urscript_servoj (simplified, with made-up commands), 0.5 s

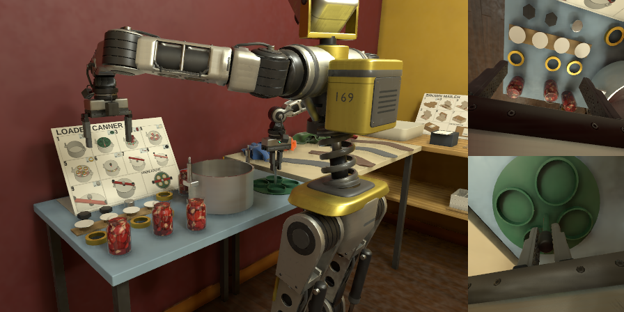R joints 78 54 -107 106 -106 67 -108, 397 -244 80, 0 -1 -100, 27 96 -1, 19. L joints 104 53 -111 74 101 -83 19, 517 375 256, 0 0 -100, 0 -100 0, 110. Torso joints 481. Base. Camera -482 821 469, 70 -67 -24, -69 -73 0
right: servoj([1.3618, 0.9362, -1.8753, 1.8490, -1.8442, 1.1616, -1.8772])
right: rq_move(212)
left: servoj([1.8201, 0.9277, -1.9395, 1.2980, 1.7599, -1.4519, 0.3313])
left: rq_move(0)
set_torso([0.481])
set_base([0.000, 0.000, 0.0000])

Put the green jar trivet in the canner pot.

right: servoj([1.4605, 0.9897, -1.8185, 1.9392, -1.7614, 1.2817, -1.8817])
right: rq_move(254)
left: servoj([1.8203, 0.9292, -1.9396, 1.2996, 1.7596, -1.4513, 0.3314])
set_base([0.000, 0.000, -0.0003])
